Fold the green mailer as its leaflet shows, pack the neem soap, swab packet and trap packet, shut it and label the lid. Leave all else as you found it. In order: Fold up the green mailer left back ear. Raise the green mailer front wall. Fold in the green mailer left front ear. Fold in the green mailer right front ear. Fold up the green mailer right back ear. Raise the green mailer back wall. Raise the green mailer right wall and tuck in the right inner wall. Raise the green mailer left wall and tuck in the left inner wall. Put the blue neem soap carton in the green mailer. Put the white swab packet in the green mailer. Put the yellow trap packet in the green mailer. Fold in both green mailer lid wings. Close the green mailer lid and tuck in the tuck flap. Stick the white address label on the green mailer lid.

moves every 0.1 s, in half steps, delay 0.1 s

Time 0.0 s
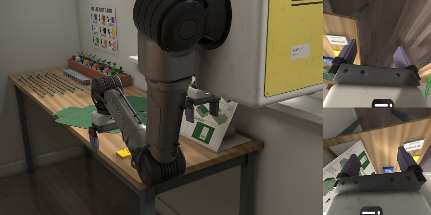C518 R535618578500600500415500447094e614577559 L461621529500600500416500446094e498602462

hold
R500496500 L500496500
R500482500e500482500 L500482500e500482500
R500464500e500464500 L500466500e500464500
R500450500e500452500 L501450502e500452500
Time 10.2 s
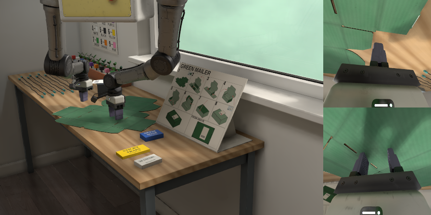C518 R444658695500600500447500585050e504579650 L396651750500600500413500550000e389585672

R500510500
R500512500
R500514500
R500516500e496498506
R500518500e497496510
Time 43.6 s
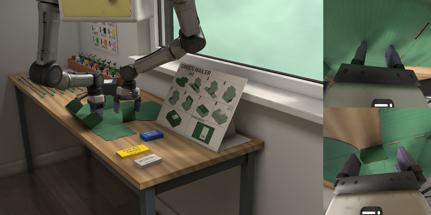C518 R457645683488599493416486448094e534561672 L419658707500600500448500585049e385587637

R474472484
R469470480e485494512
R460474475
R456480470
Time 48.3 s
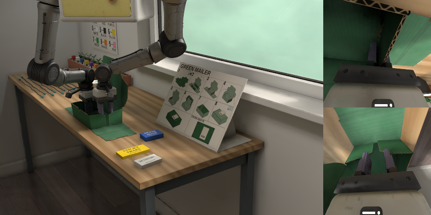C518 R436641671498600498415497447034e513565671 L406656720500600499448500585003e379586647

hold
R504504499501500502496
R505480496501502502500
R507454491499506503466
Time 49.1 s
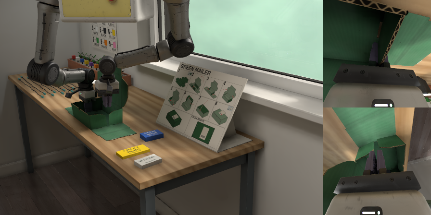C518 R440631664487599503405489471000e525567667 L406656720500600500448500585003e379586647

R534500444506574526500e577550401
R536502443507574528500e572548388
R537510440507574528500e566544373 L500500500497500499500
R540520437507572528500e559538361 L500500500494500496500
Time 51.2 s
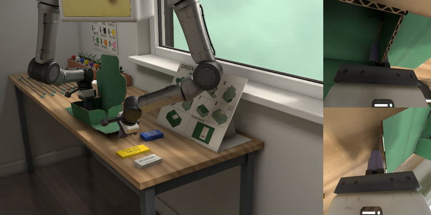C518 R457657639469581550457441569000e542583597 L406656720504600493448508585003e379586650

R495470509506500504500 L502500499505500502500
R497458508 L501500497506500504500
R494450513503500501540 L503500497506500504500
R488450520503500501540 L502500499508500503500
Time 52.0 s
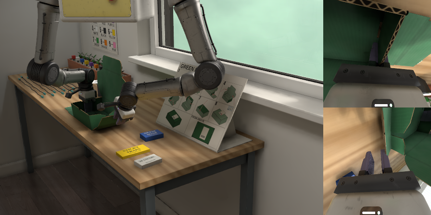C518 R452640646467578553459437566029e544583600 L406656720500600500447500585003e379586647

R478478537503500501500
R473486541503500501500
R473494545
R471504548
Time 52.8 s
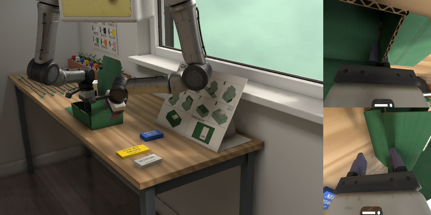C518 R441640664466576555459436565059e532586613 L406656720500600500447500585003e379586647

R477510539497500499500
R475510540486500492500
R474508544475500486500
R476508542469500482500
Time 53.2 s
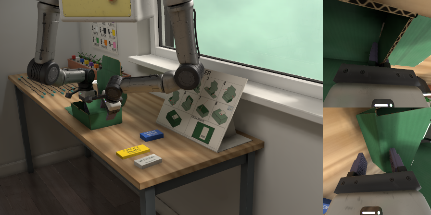C518 R436642672470582548456443570059e525587621 L406656720500600500447500585004e379586647

R484512530466500479500e452494564
R491518514465500477500e455492556
R496522506465500477460
R499528503464500480460
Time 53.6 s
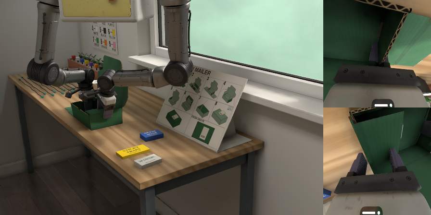C518 R433644676484595527450468580059e515586633 L406655721500600500447500585003e379586647

R500534500464500480460
R504536494465500477500
R508534488468500478500
R509526486480500486460
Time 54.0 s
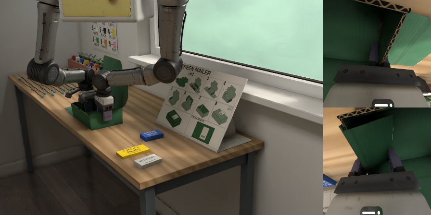C518 R434651675498600503447496585046e505584638 L406655720500600500447500585003e379586647

R510520487492500497490
R510514487500498500490
R508508488503498501490
R506504487501500502468
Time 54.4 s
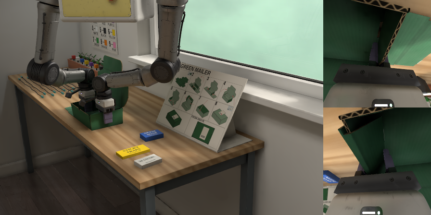C518 R436653673501600500447500585037e505584637 L406655720500600500447500585003e379586647

R506502487
hold
hold
R500500500500500500500 L500500500500500500500
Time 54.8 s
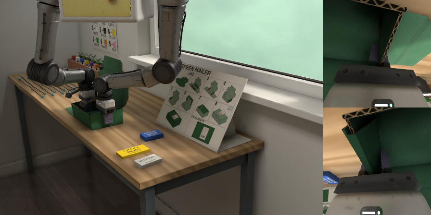C518 R436654672500600500448499585017e506585636 L406655720500600500447500585003e379586647

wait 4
R498498501
hold
hold
hold
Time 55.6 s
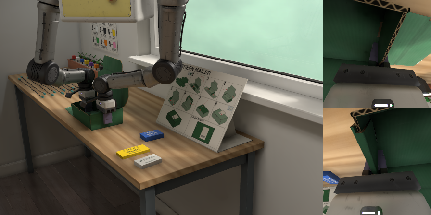C518 R437654671500600500448500585009e506585635 L406655720500600500448500585003e379586647

R501506502500498500507 L502500499500500500519
R501514502
R502518499
R502524499
R500522500
R500520500500500500510
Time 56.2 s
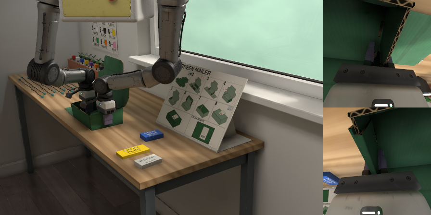C518 R437655671500600500447500585009e505584635 L407655720500600500448500585022e379586647

R500518500501500502505
R502516499
R502518499
hold
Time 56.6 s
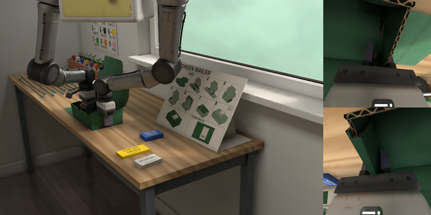C518 R436656671499600501447499585014e506585635 L407656720500600500448500585022e379586647

R503522497
R503524497 L497496499
R503526497 L497482499
R503528497 L496466500
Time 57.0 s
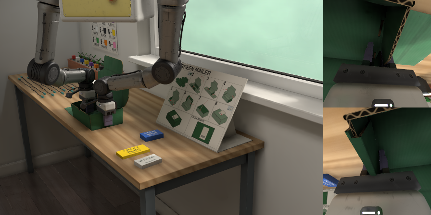C518 R436656672499600501447498585014e505585635 L407655720500600500448500585022e379586646

L496454501
R503526497 L496450501
R503518497 L497442503
R503510497497500497486 L497436503497500499478
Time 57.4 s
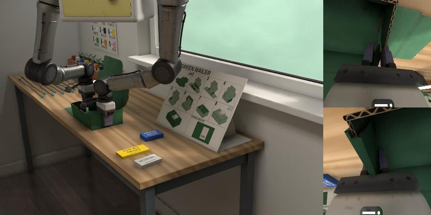C518 R436656672499600501447498585014e506585635 L407646720500600500447500585022e376585645

R503504497 L500442506492500497500
R503500497 L504452511486500492500
R502500499 L509462518480500488500
R502498499500500500500 L511472522477500485500
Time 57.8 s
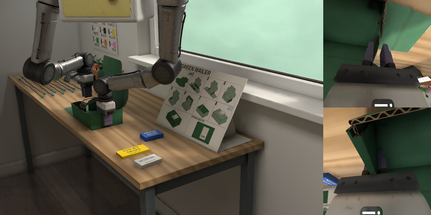C518 R437656671500600500447500585009e506585635 L407634722504600493448508585011e376585650

R510498492 L508494525474500484500
R522500479 L502514532472500483500
R537502462e545508478 L497528536472500483500
R547500449e559508468 L495534536472500483500
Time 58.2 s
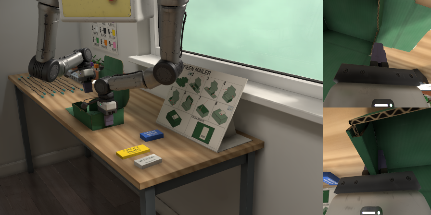C518 R439655668500600500447500585009e511586632 L408634728515596475450530581000e379585663

R555500442e564506460 L489540532478500487500
R556500439e562504454 L484544530483498489500
R555502442e562502456 L482548526488498492500
R550502446e557500458 L487546522491500493500
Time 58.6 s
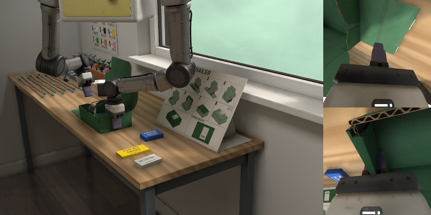C518 R451655656500600500447500585009e524587623 L405642734525589461453547575000e382582675

R541502456e545498467 L494542511494500496500
R528500468 L499538503496500500500
R515500483503500501500 L500534496497500499500
R505500496505500502500 L502528495
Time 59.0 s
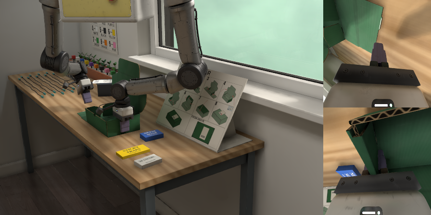C518 R458655648500600500447500585009e531586618 L404651736527586456455551573000e384581681

R500500500508500503500 L503526492500500500500
R499500498509500505500 L505524491
R502500499509500505500 L505514496
R502500499506500504500
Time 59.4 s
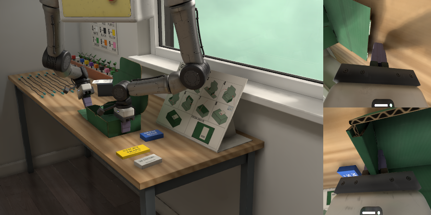C518 R459655648497600505447494585009e533586616 L405656735527585456455552573000e385581682

hold
R498500501503500501500
hold
hold
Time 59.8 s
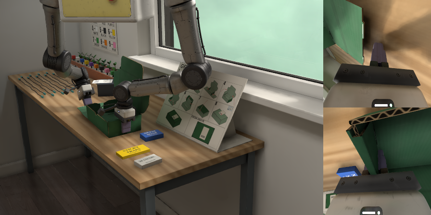C518 R459655648496600507448492585009e534586615 L405656735527586456455552573000e385581682

hold
hold
hold
R499500503
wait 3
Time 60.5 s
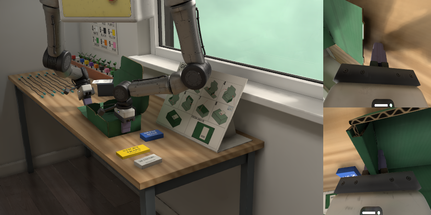C518 R459655648496600507447492585009e533586616 L405656735527586456455552573000e385581682

L508502486495500498500
L515502473491500495500
L518502469488500492500
L516496474488500492500
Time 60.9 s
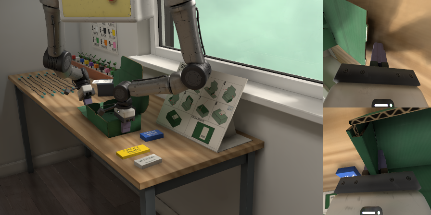C518 R459655648496600507447492585009e533586616 L407656731529583453456556571000e386582680

R500500500497500499500 L509482486490500495500
R500500500495500498500 L505470491494500496500
R499498503494500496500 L505460490
R499500503494500496500 L506452487497500499540
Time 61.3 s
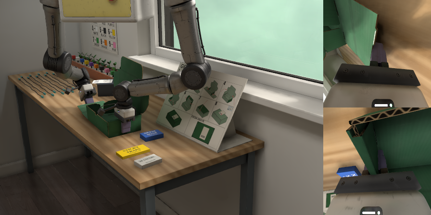C518 R459655648497600505447494585009e533586616 L409652728533579448459561567000e385583677

R499500503494500496500 L511450483497500499540
R499500503494500496500 L515452477497500499540
L517458472497500499540e481504469
R498500501497500499500 L518464469497500499540e473500474
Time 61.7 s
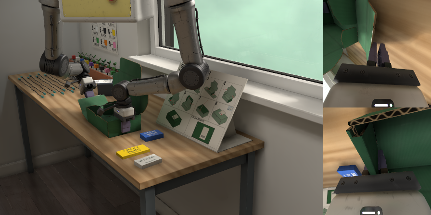C518 R459655648500600501447499585009e531586618 L411642725533578447459562567016e383584670

L519472467497500497539e472498477
L522480463497500497500e473500476
L527488459e475500475
L527496455497500499500e475498473
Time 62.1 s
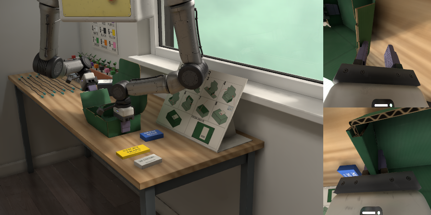C518 R458655648500600500447500585009e531586618 L415636718534577446459564566052e377584665

L530504452e477498475
L530512450e478496476
L530518450e480498478
L529518452
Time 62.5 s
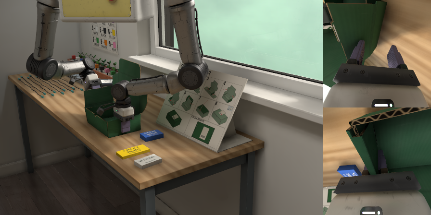C518 R458655648500600500447500585009e531586618 L422637708534577445459564565059e373583660

L527516455
L525510460503500501500
L526510457512500508500
L527510455525500514500
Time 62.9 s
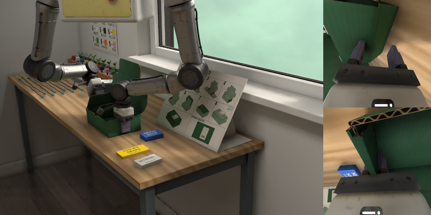C518 R459655648500600500447500585009e531586617 L427640699533578447459563566058e373584654

L525512460531500518500
L517514472534500521500
L509518486534500521500
L503522492536500520460
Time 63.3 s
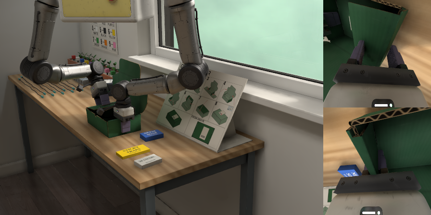C518 R459655648500600500447500585009e531586618 L431642693522591465452541577060e372584645

L502528495534500521460
L503534497534500521460
L500536500533500519500
L499538503530500516460
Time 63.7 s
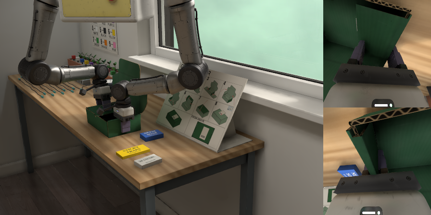C518 R459655648500600499447501585009e531586618 L431647693506599490447512584051e372584640

L498536501516500509490
L498530501503500503490
L496524501497500499490
L496522501497500499490
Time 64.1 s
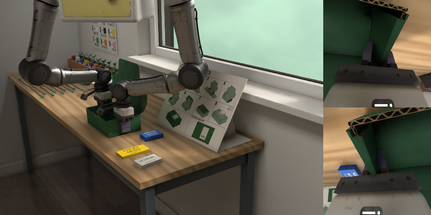C518 R459655648500600499447501585009e531586618 L430651696500600501447499585027e373584640

L493510509498498501470
L493506509
L493506509501500502500
hold
